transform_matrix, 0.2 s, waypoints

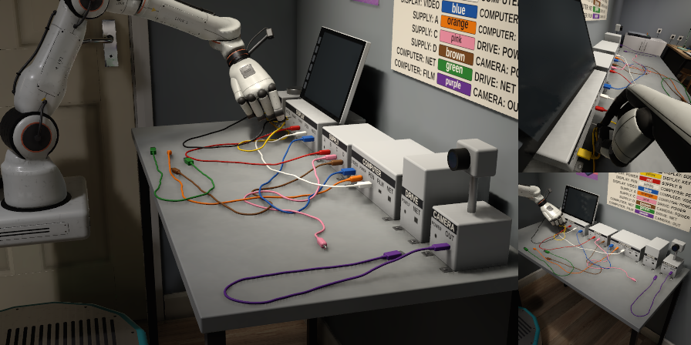R 712 50 843, 43 0 -90, -6 -100 -3, 0, tips 25 54 153, 26 79 157, 9 65 87, -14 62 78, -32 60 71. Base. Camera 189 -1816 1327, 23 92 -31, 97 -24 -1
matrix: 0.902 -0.061 0.427 0.712 -0.068 -0.998 0.001 0.050 0.426 -0.029 -0.904 0.843; gripper: 0.000; thumb: 0.025 0.054 0.153; index: 0.026 0.079 0.157; middle: 0.009 0.065 0.087; ring: -0.014 0.062 0.078; little: -0.032 0.060 0.071
base: 0.000 0.000 0.000

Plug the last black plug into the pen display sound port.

matrix: 0.879 -0.069 0.472 0.715 -0.077 -0.997 -0.002 0.051 0.471 -0.035 -0.882 0.833; thumb: 0.026 0.063 0.149; index: 0.028 0.070 0.152; middle: 0.009 0.065 0.089; ring: -0.015 0.062 0.078; little: -0.031 0.060 0.072
base: 0.000 0.000 0.001
